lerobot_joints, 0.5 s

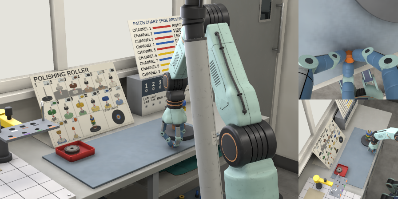R joints 18 18 113 5 40 124, 397 -134 826, -1 0 -100, -82 -58 1, 10, tips 0 -12 146, 13 8 146, -10 6 146. Torso joints 163. Base. Camera -673 877 1457, 74 -61 -29, -64 -77 0
{"j1.pos": 17.8, "j2.pos": 17.6, "j3.pos": 112.6, "j4.pos": 4.9, "j5.pos": 40.0, "j6.pos": 123.5, "grip.pos": 7, "thumb_x.pos": 0.0, "thumb_y.pos": -12.0, "thumb_z.pos": 145.7, "index_x.pos": 13.0, "index_y.pos": 7.8, "index_z.pos": 145.8, "middle_x.pos": -9.9, "middle_y.pos": 5.6, "middle_z.pos": 145.6, "t1.pos": 163.2, "forward.pos": 0.0, "left.pos": 0.0, "turn_left.pos": 0.0}

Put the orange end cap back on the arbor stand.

{"j1.pos": 18.6, "j2.pos": 12.4, "j3.pos": 109.0, "j4.pos": 4.4, "j5.pos": 48.8, "j6.pos": 123.6, "grip.pos": 0, "thumb_x.pos": 0.0, "thumb_y.pos": 2.5, "thumb_z.pos": 137.5, "index_x.pos": -5.9, "index_y.pos": -2.8, "index_z.pos": 133.6, "middle_x.pos": 9.0, "middle_y.pos": -5.4, "middle_z.pos": 132.7, "t1.pos": 163.2, "forward.pos": 0.1, "left.pos": 0.0, "turn_left.pos": 0.0}
